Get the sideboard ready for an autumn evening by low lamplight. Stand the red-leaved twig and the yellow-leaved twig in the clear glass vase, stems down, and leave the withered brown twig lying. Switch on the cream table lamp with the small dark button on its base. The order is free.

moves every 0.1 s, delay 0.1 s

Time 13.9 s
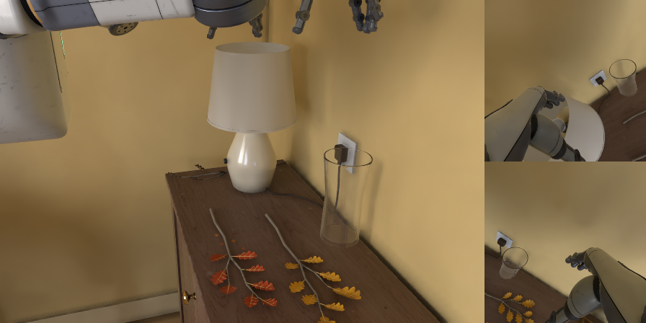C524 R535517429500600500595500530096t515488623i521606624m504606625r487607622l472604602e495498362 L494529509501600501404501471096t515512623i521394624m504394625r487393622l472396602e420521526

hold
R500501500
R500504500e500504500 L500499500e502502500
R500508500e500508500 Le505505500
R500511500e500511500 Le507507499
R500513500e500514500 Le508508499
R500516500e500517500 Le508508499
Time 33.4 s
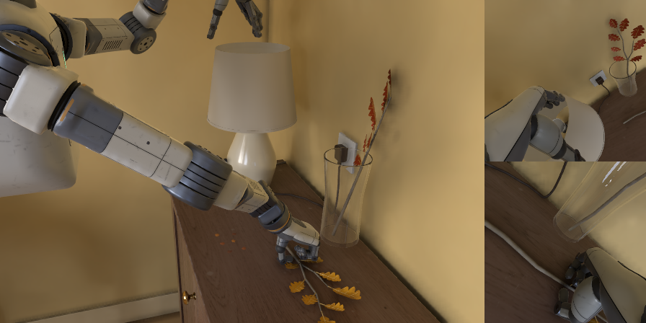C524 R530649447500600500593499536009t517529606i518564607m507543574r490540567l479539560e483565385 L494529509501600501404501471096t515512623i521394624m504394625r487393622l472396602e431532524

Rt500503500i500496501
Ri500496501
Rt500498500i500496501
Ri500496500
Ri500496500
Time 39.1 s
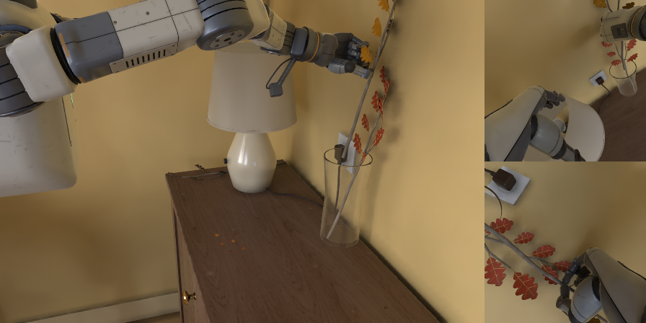C524 R566547463589529465535504594000t518536605i520552607m507545562r490543556l478542551e491511396 L494529509501600501404501471096t515512623i521394624m504394625r487393622l472396602e431532524

R492546500503504498500
R491547500504504498500e500534508
R491545499504504498500e497531509
R491543499503503498500e494524514
R492538499502502498500e492518515
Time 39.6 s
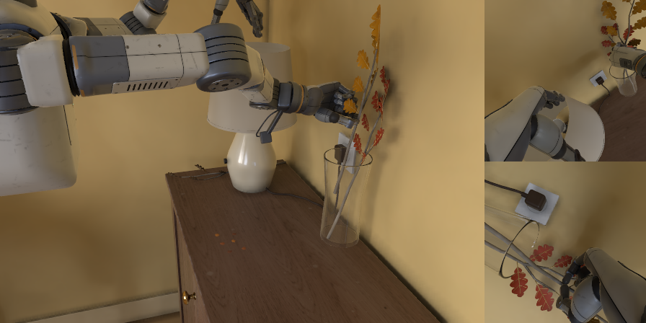C524 R561573463588528461542497591000t518536605i520552607m507545562r490543556l478542551e491528401 L494529509501600501404501471096t515512623i521394624m504394625r487393622l472396602e431532524

R494530499502503498500e491516515
R495523500502502499500e492512512
R495518500502501500500e495511508
R497512499501501500500t500506498i502492494e496506506
Rt500502499i501497498e498503504
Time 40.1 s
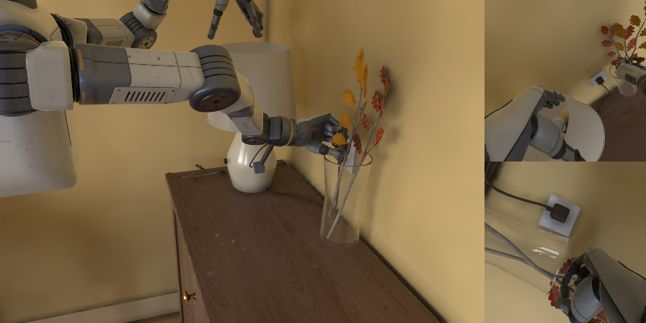C524 R558588462587528459545492589000t518536605i520552607m507545562r490543556l478542551e487536408 L494529509501600501404501471096t515512623i521394624m504394625r487393622l472396602e431532524

R500501500t500499500i500501500
Rt500496501i500503500
Rt500494501i499505500
Rt499489500i498517500m500499505r500498504l500499504
R500500500t499492501m500498507l500499503
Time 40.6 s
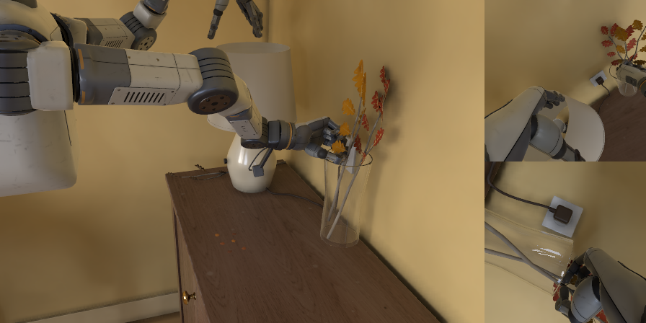C524 R557590462587528458545492589003t518532606i519554607m507545562r490543556l478542551e486537409 L494529509501600501404501471096t515512623i521394624m504394625r487393622l472396602e431532524

Rt499495500m499499508r500498507l501498505
Rm499500506r500500504l500500503
Rm500500505r500500504l500501503
Rm500500503r500500502l500500502
Rr500500502
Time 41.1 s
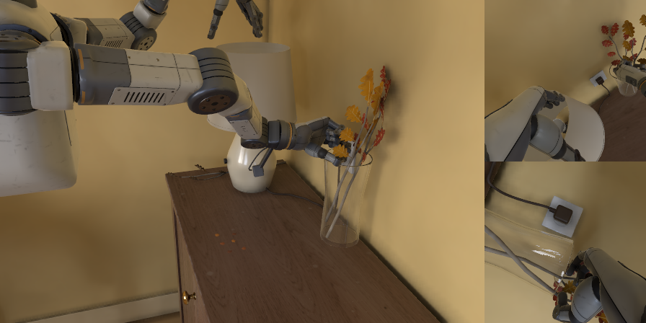C524 R557590462587528458545492589017t517524606i517570607m506543572r490541563l478540556e486537409 L494529509501600501404501471096t515512623i521394624m504394625r487393622l472396602e431532524

Rr500500502
Rl500500501
Rr500499501
Rl501500501
Lt517491502i501493497m500497500
Rl501499501 Lt548461497i502480490m500484497r499493498l499498499
Lt559431479i504471482m500471491r498479491l496494496
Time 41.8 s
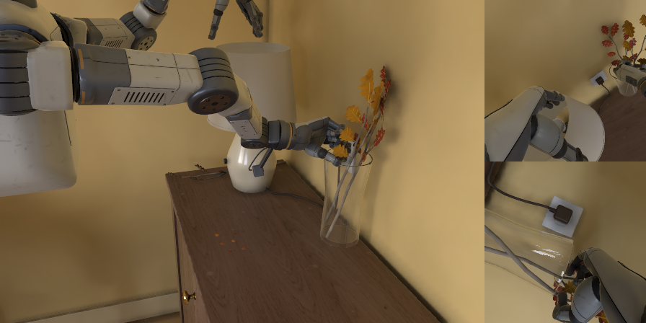C524 R557590462587528458545492589017t517524606i517570607m506543574r490540566l479540559e486537409 L494529509501600501404501471096t519511624i521393624m504393625r487393622l472396602e431532524

Lt538412459i505469476m500463482r497474486l492488490
Lt499421455m501470481r496473481l491486487
Lt481451471m501485488l492487487
Lt483479488i501497496m500495494r499494495l496493493
Lt490495499i501501501m500507505r500502502l498497496
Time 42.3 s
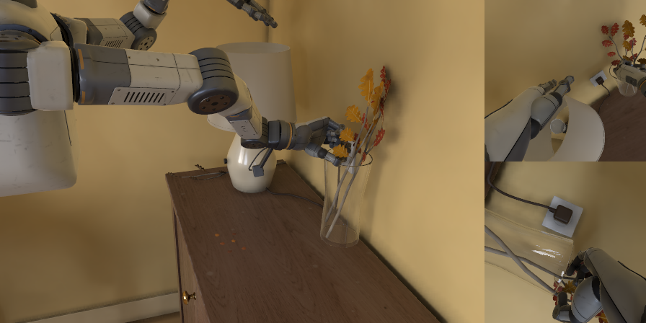C524 R557590462587528458545492589017t517524606i517570607m506543574r490540566l479539560e486537409 L494529509501600501404501471036t567405579i526359600m505349605r483360602l463383592e431532524

Lt493505509i502510509m500553522r501525516l499505504
Lt488513515i502517514m501599500r504578512l505544517
Lt481519515i502520514m501597458r507599472l514576495
Lt480515509i501519510m500556443r506571440l516572460
Lt485508504i500511504l519534451
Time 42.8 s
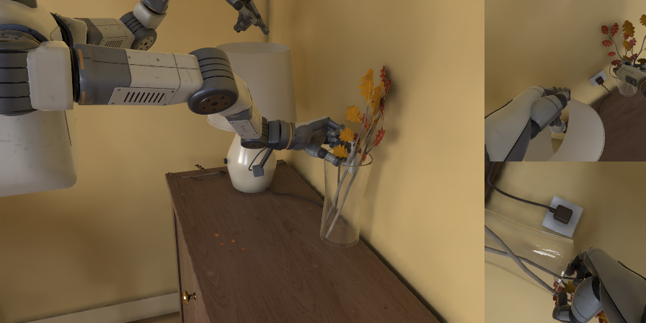C524 R557590462587528458545492589017t517524606i517570607m506543574r490540566l479539560e486537409 L494529509501600501404501471000t543414593i529383619m505456591r489454599l463448599e431532524

Lt493503500i500506501l505504469
Lt498503500i500503500m500500493l500500491
R498500501 L499501500t500503500i500499499m500499495l500500497
R489498504 L492508497500501500500r500500499l500500498e487502506
R477496508t499495500i499506500e500496501 L483517493499502500500e473502512
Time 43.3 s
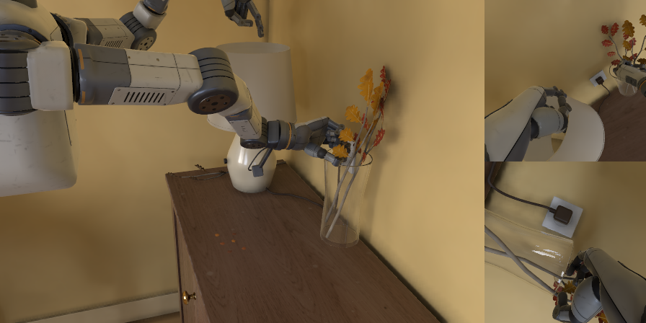C524 R557590463587528458545492589017t517524606i517570607m506543574r490540566l479539560e486536409 L494530509501600501404501471000t533421594i529392622m506460565r490462559l478463556e431532524

R466494512t498487508i498516512e499497503 L475526490499503501500e459501515
R459493513t499482515i498526518e497496505 L470532488498503501500e454503513
R455491507500500501500t499473516i499529513e500494501 L467538489497502502500e449505510
R456488497500501503500t502475509e505490493 L468541492498502502500
R460486482t500485502e509488486 L471542495498501502500
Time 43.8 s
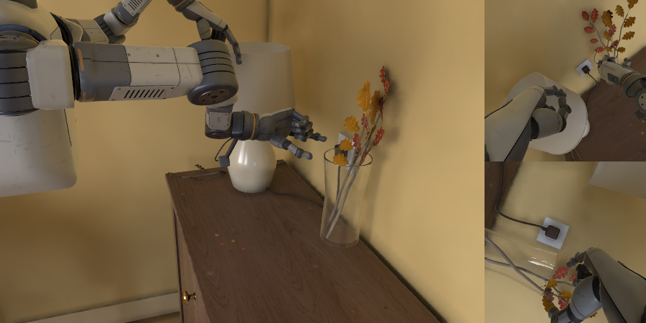C524 R536586467586529459545492589059t515499624i515602625m506543574r490540566l479539560e486534410 L479547504499600498403499475000t533422595i529391621m506460564r490462559l478463555e409534530

R464485469499501502500t499494499 L473544498498499502500
R466485463 L474546502498498502500
R468486462499502500500e509490481 L475546505499497501500
R471487465e505487487 L476547508500496500500
R475489469t500499500e502485493 L477547509501495499500
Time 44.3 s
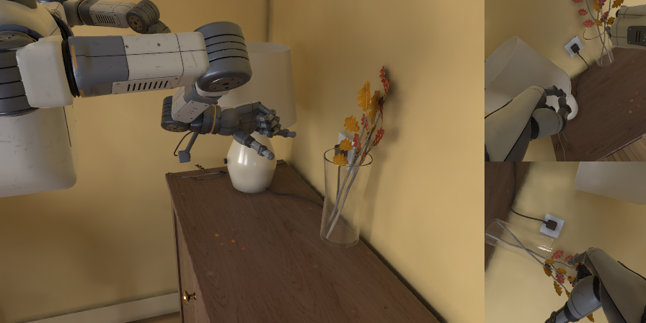C524 R518578452586531458545494589071t515488623i515605624m506543574r490540566l479539560e491526400 L466570504496600496404495473000t533422595i529391621m506460564r490462559l478463555e381520527

R480492475499501499500e500484498 L478547511502495498500
R486495482e497486504 L480546512503496497500
R493498491e497491505 L482547513504496495500
R498499497e499497502 L486546513506495494500
L491544514507495492500
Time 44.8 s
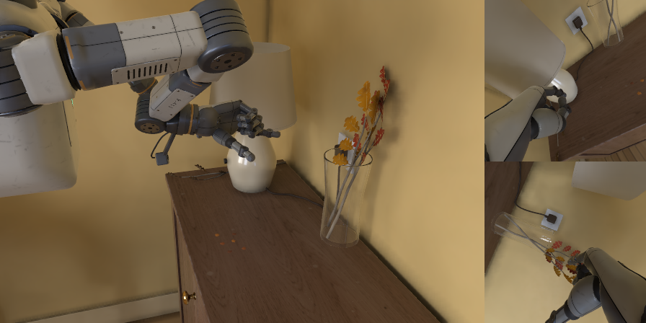C524 R508574440586529458546494589072t515487623i515605624m506543574r490540566l479539560e491518399 L454599511502600501407502464000t533422595i529391621m506460564r490462559l478463555e376514524

L496541515508495490500
L499539515509496488500
L502538515509496485500
L504535515509497483500
L505530513508497483500
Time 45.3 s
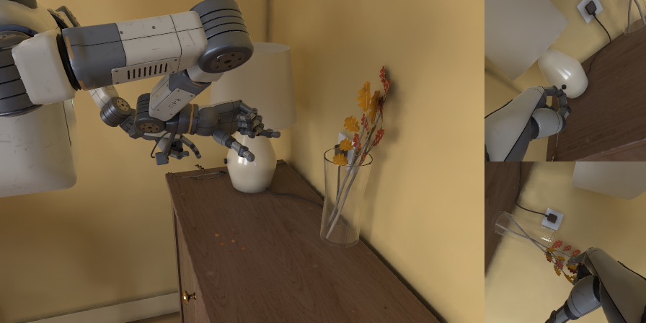C524 R508574440586529457546494588072t515488623i515605624m506543574r490540566l479539560e491518399 L453621520523596517413528459000t533422595i529391621m506460564r490462559l478463555e383529528

L506526511508498483500
L506524511508498483500
L506521510508498483500
L507517509507499483500
L507514507506499484500
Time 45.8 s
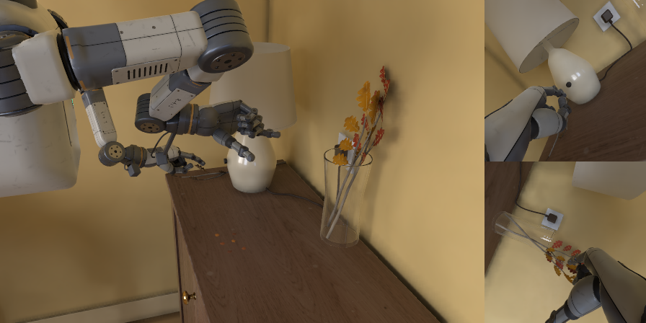C524 R509574440586529457546494588072t515488623i515605624m506543574r490540566l479539560e491518399 L458633526551580531429560463000t533422595i529391621m506460564r490462559l478463555e392549526

L506509506505499487500
L504505504504499492500
hold
L500500500500500499500
hold
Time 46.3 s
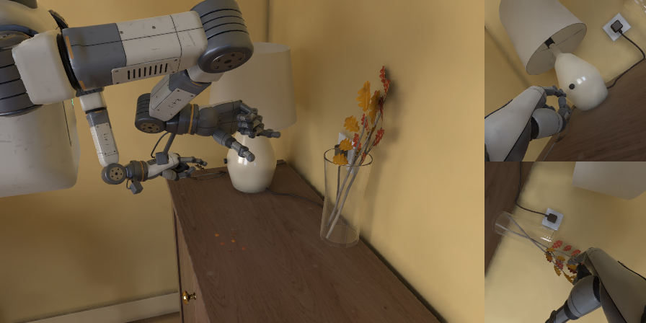C524 R509574440586529457546494588072t515488623i515605624m506543574r490540566l479539560e491518399 L461636528564568537441573467000t533422595i529391621m506460564r490462559l478463555e396561521

L500501500
hold
hold
L509499502
L518498504
L522498504
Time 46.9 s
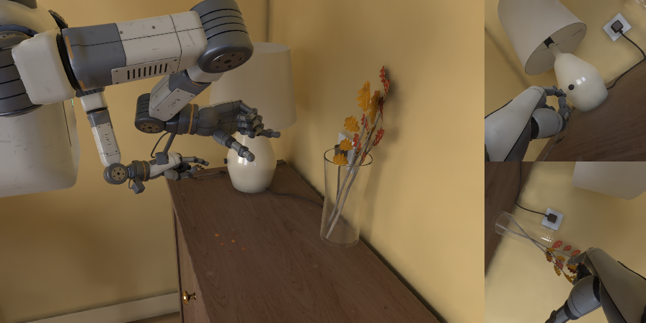C524 R508574440586529457546494588072t515488623i515605624m506543574r490540566l479539560e491518399 L463636529564568536441574467000t533422595i529391621m506460564r490462559l478463555e396561521

L521499504
L517499504
L513500504
L511500503
L510500503
